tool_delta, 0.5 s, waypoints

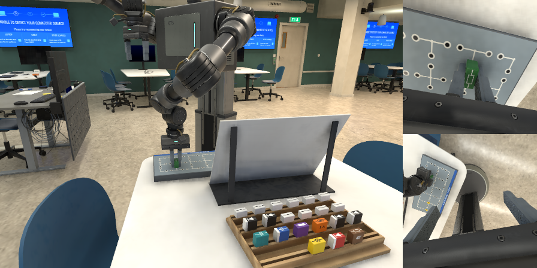R -270 24 1080, 0 100 0, -75 0 66, 110. L -104 439 914, 0 100 0, -98 0 -18, 17. Base. Camera 479, 0 32 95, 100 0 0

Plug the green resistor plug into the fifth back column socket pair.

R502499500500500500500 L501499493500500499484 B500500499
